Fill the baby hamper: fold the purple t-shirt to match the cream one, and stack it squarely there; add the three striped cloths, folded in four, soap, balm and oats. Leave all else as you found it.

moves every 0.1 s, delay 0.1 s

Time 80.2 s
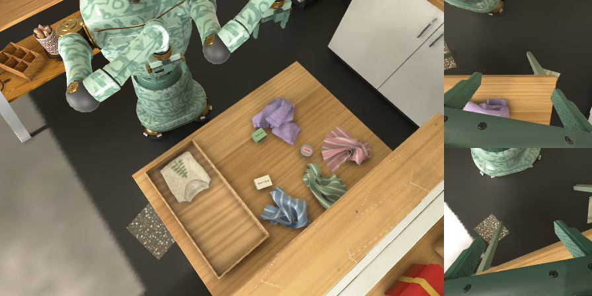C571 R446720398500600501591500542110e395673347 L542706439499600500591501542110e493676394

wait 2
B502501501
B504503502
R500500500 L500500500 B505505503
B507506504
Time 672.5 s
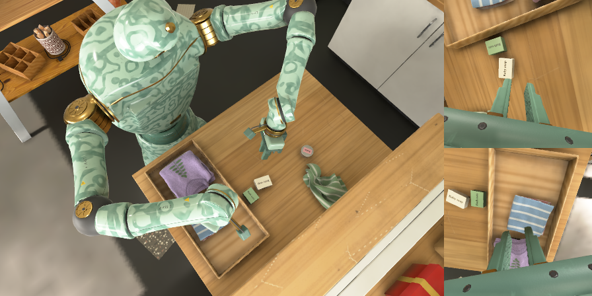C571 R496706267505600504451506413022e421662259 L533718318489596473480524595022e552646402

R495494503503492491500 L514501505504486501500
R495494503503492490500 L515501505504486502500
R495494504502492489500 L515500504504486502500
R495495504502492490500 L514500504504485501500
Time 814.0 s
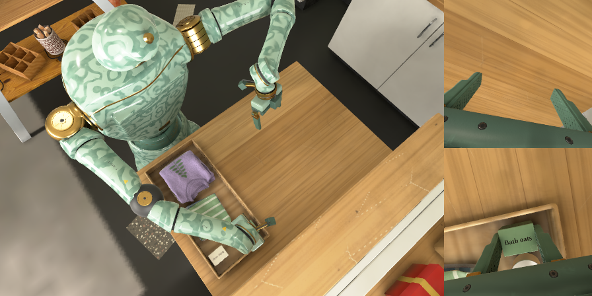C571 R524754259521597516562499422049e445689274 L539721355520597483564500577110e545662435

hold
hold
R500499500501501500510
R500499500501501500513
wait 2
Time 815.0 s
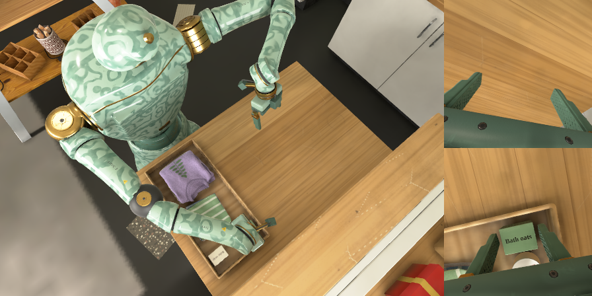C571 R524752259521596516561500421062e444688273 L539721355520597483564500577110e545662435

R497476500
R496477501500499500503
R492479500498496500500
R486481500497492501504
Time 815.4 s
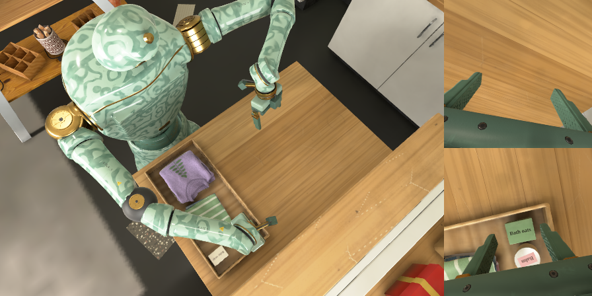C571 R523743259521596516562500421068e442683270 L539721355520597483564500577110e545662435

R476482501496490501500
R468482502496490501505
R461483502496490501500
R456483503496490502504
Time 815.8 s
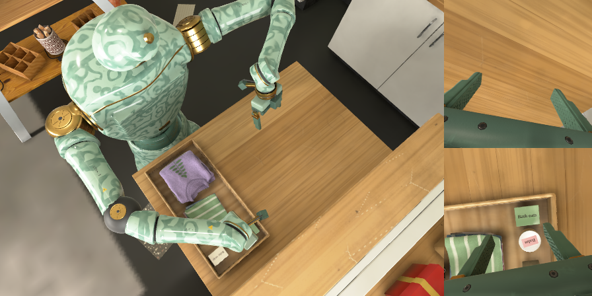C571 R514735259518598513571496430077e432677261 L539721355520597483564500577110e545662435

R453484503496490502500
R453486503496490502504
R454488503496489501500
R457489503496489501504
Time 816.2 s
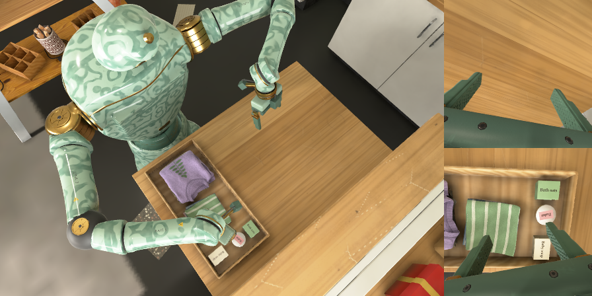C571 R495728259515598508581492442085e414671252 L539721355520597483564500577110e545663435

R459491503497488501500
R460492503498487501503
R459493502498486500500
R457493502497486499504
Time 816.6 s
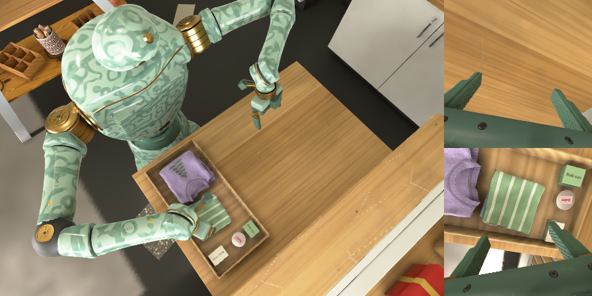C571 R478724260514599505590490457092e398667248 L539721355520597483564500577110e545663435

R456493503497486499500
R457494503497486500503
R457495503498485500500
R458495503498485500504
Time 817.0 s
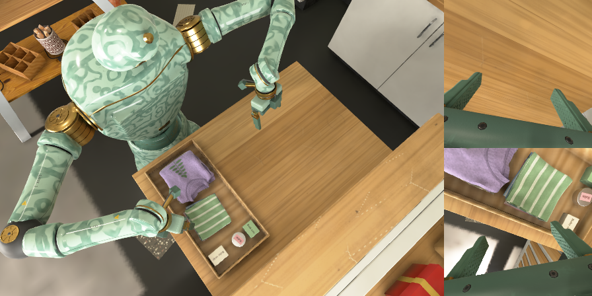C571 R459722261515599504596486477099e379666248 L539721355520597483564500577110e545662435

R460495503497486500500
R463495502497486500504
R467496502498486499500
R471497502498486499503
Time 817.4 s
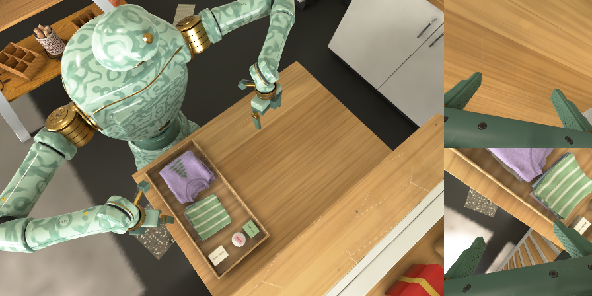C571 R442719262516599503599484499107e362668252 L539721355520597483564500577110e545662435

R476497501497486500500
R482498501497486500500
R490499501
R497499500500497500500
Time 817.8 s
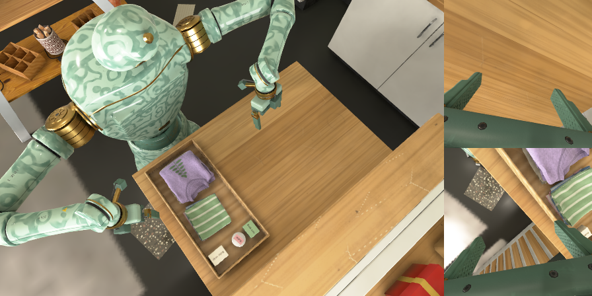C571 R432718263517599502597483520110e351670256 L539721355520597483564500577110e545662435

R500499500
hold
hold
hold
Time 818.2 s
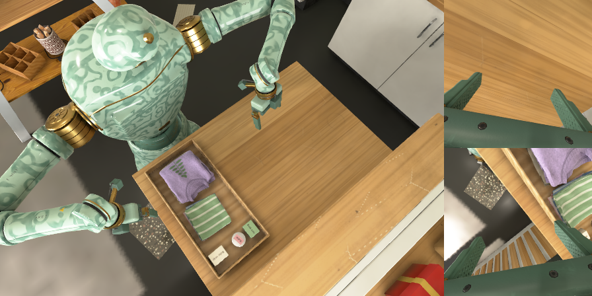C571 R431718263517599503596483523110e350671256 L539721355520597483564500577110e545662435

hold
hold
hold
hold
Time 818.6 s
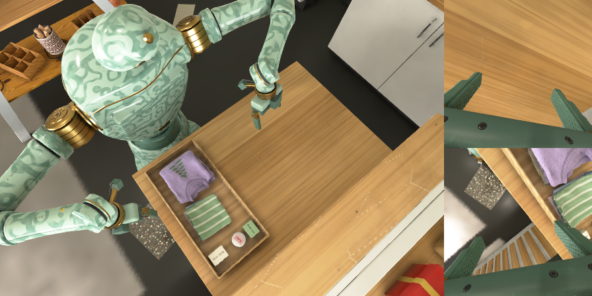C571 R431718263516599503596483522110e350671256 L539721355520597483564500577110e545662435

hold
hold
hold
hold
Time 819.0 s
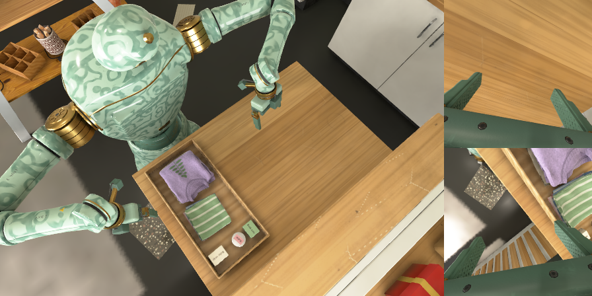C571 R431718263516599503596483522110e350671256 L539721355520597483564500577110e545662435

done
